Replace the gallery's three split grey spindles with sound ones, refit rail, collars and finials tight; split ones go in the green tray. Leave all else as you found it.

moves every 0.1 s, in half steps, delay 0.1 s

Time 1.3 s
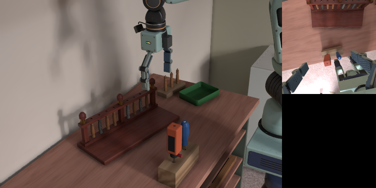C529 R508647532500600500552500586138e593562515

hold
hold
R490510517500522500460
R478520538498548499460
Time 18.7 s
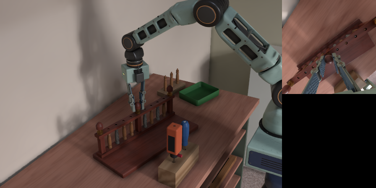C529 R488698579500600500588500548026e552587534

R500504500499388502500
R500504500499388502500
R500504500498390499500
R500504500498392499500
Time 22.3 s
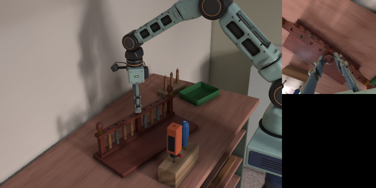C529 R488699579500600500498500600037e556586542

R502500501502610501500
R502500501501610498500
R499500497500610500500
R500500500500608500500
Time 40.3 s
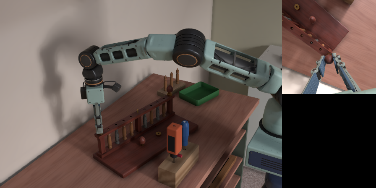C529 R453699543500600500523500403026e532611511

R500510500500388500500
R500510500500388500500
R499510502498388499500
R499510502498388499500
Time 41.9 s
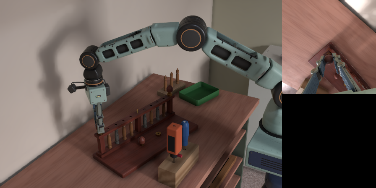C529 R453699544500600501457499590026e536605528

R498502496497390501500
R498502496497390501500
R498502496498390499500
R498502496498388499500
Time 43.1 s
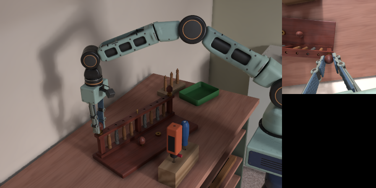C529 R453699544500600500458500409026e538607542

hold
R500502500500500500511
hold
hold
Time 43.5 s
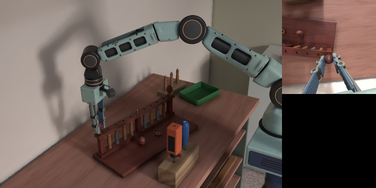C529 R453699543500600500459500409029e538607542

R500500500500502500500
R500500500500510500500
R500500500500546500500
R499500502500588500500
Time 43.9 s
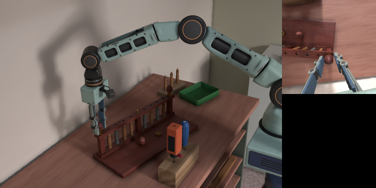C529 R453700543500600500453500412037e538608541

R500500500500608500500
R500498500500610500500
R500498500500610500500e497492470
R500498500500610500500
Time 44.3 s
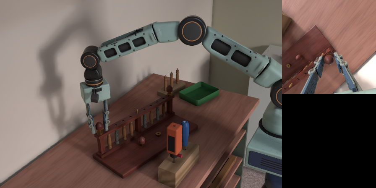C529 R453699543500600500404500473037e538606538

R500500500503610499500
R500500500501608498500
R500500500500608500500
R499500502500612500500
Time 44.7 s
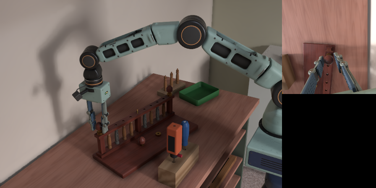C529 R453699543500600500415500553037e537605532

R500500500500610500500
R500500500500610500500
R500500500500610500500
R500500500501610498500
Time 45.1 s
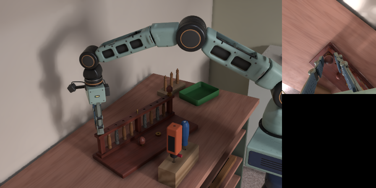C529 R453699544500600500483500598037e536605528

R500500500501610498500
R500500500502610501500
R502500501502608501500
R502500501500610500500
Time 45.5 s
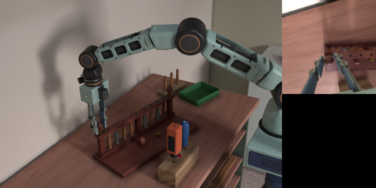C529 R453699544500600500562500579037e535606523

R500500500500610500500
R500500500500610500500
R500500500500608500500
R500500500500608500500
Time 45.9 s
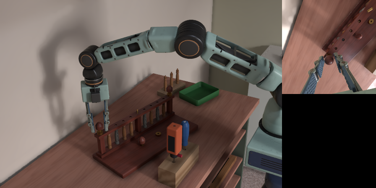C529 R453699544500600500600500507037e534607519

R500500500500610500500
R500500500501610498500
R500500500501608498500
R498500499500608500500
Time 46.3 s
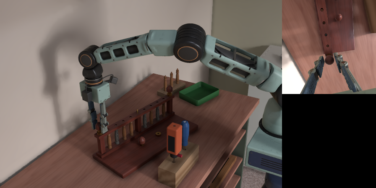C529 R453699544500600500572499430037e533609516

R500500500502610501500e496510475
R502500501502602501500
R500500500500564500500
R500500500500522500500
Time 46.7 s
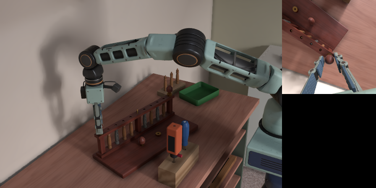C529 R453699543500600500504500400037e533611511

R499500502
R500500500500498500480
R500500500
R500500500500500500500
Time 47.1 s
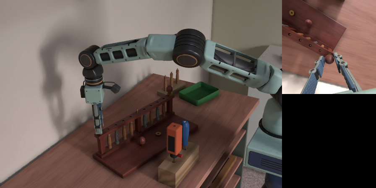C529 R453699544500600500500500400031e532611511

hold
hold
hold
R499500502500492500500
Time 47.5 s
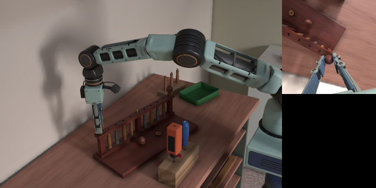C529 R453699543500600500499500400026e532611511

R499500502500454500500
R500502500500412500500
R500502500500392500500
R500502500500390500500
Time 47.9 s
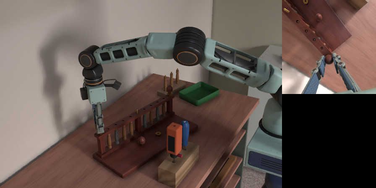C529 R453699543500600500543500410026e533610512

R500502500500390500500
R500502500498392499500
R500502500498392499500
R500502500498390499500
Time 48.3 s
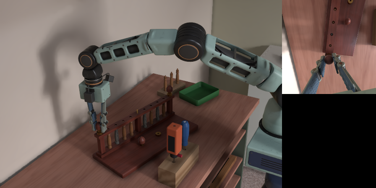C529 R453699543500600500596500472026e534608517

R500502500498390499500
R500502500498390499500e501498514
R500502500498392499500
R500502500498388499500
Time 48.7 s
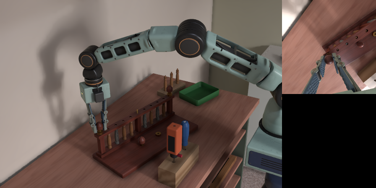C529 R453699543500600500586500552026e535607520

R500502500498390499500
R500502500498390499500
R500502500500390500500
R500502500500392500500
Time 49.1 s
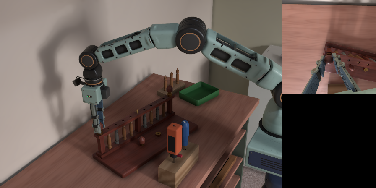C529 R453699544500600501518499598026e536606525

R500502500498390499500
R500502500498390499500
R500502500498390499500
R498502499498390499500
